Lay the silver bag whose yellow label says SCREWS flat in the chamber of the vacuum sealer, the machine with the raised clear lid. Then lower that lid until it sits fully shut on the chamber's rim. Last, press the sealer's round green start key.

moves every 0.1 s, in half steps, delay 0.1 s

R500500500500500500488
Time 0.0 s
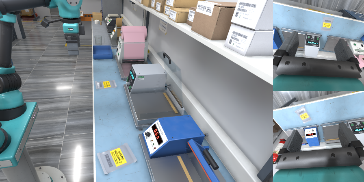C532 R438565427499600500478500598094 L410555521501600500478500598094

R502506496
R507516489500498500500
R514534477500496500500
R521554466502494500500
R528572452502494500500
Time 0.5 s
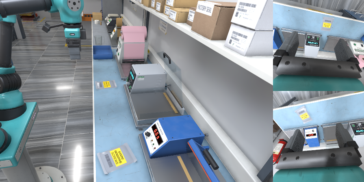C532 R441572422499600500476499597082 L410555521501600500478500598094

R533582445502492500500
R535584445502492500500
R535588443502492500500
R533584445502492500500
R533586445502492500500
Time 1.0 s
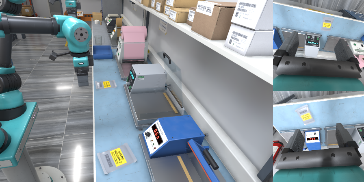C532 R449593408499600502469497595082 L410555521501600500478500598094

R533586445502492500500
R535586443500492500500
R535584445500492500500
R535584445502492500500
R533588445502490500500
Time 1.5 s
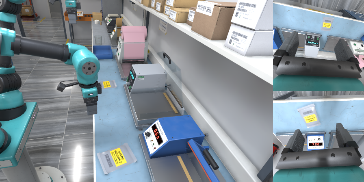C532 R458617393498600504462495592082 L410555521501600500478500598094

R533586447502492498500
R534592451502492500500
R534592457500494500500
R535596471500494500500
R534600481
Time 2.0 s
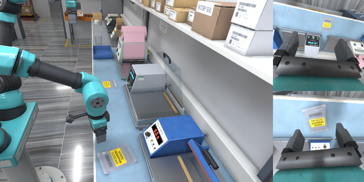C532 R467641380497600506455494589082 L410555521501600500478500598094

R531594491500498498500
R528590498500498498500
R522568504
R514546505
R506522504
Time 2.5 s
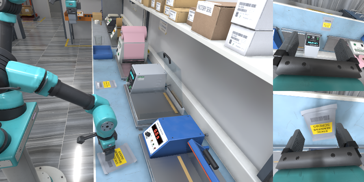C532 R474664379497600506453493588082 L410555521501600500478500598094

hold
hold
hold
R506508504
R511518509
R520534520
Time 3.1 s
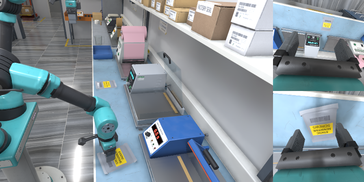C532 R475667380497600506453494588082 L410555521501600500478500598094

R531550531
R531562533
R526564526
R515554513
R507546507
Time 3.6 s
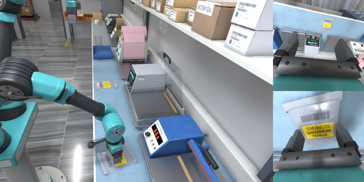C532 R482680386497600506453494588082 L410555521501600500478500598094

R502530502
R500516502
R498512502
R498508500
hold
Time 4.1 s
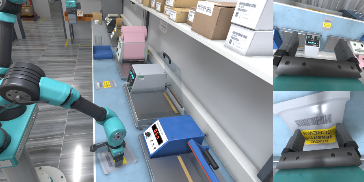C532 R483686387498600505454495588082 L410555521501600500478500598094

R498506500504500502495
hold
R498508502502500502495
hold
R498508502504500502495
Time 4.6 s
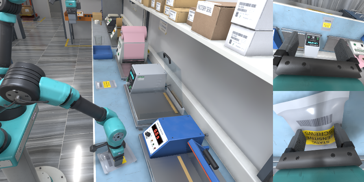C532 R483686387498600505454495588073 L410555521501600500478500598094

hold
R498506502502500500495
hold
R498508502504500502495
hold
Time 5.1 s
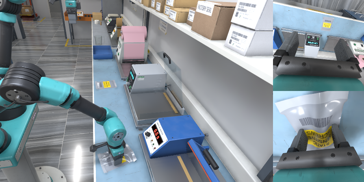C532 R484686387498600504454495589063 L410555521501600500478500598094

R498506502502500502495
hold
R498508502502500502495
hold
R498508502502500500495
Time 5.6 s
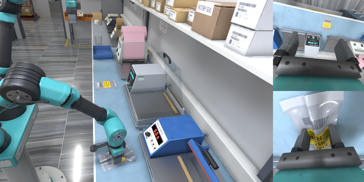C532 R484686387497600505454495588049 L410555521501600500478500598094

hold
R496506502502500502495
hold
R498508500502500500495
hold
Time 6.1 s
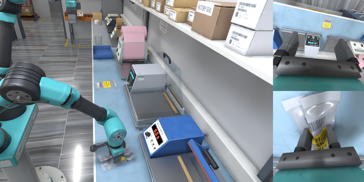C532 R483686387497600505454494588040 L410555521501600500478500598094

R498506500502500500495
hold
R498508500500500502495
hold
R500506500500500500495
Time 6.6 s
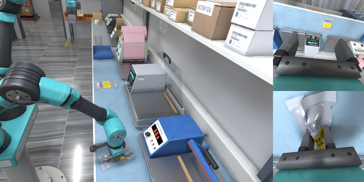C532 R483686387497600506454494588026 L410555521501600500478500598094

hold
R500508500500500500495
hold
R500506500500500500495
hold
